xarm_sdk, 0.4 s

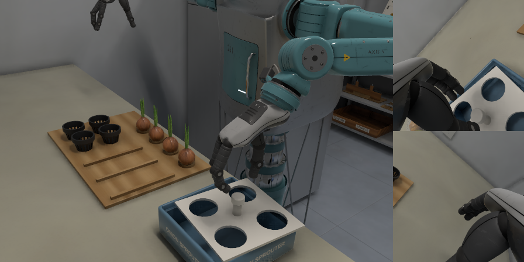R 442 -275 1114, 0 0 -100, 100 0 0, 96, tips 15 -12 123, 21 106 124, 4 106 125. L 426 493 994, 0 0 -100, -99 -11 0, 50, tips 15 -14 125, 21 -79 126, 4 -79 126. Base. Camera 716 949 1345, -38 -81 -44, -91 42 1
right.set_servo_cartesian([442.0, -274.7, 1114.4, 180.0, 0.0, 90.0])
right.set_gripper_position(850)
right.move_thumb(15.0, -12.0, 123.1)
right.move_index(21.2, 105.6, 124.3)
right.move_middle(4.0, 106.3, 125.3)
left.set_servo_cartesian([425.6, 493.2, 993.5, -179.8, 0.1, -83.5])
left.set_gripper_position(438)
left.move_thumb(15.1, -14.4, 124.7)
left.move_index(21.0, -78.7, 125.9)
left.move_middle(3.7, -79.1, 125.8)
base.move(0.0, 0.0, 0.0)

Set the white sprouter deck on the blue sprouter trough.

right.set_servo_cartesian([442.0, -274.6, 1114.4, 180.0, 0.0, 90.0])
left.set_servo_cartesian([423.7, 493.0, 947.8, -179.8, 0.1, -83.6])
left.set_gripper_position(283)
left.move_thumb(15.2, -23.8, 124.7)
left.move_index(20.9, -68.4, 126.0)
left.move_middle(3.7, -69.8, 125.8)
base.move(-0.1, 0.0, 0.0)
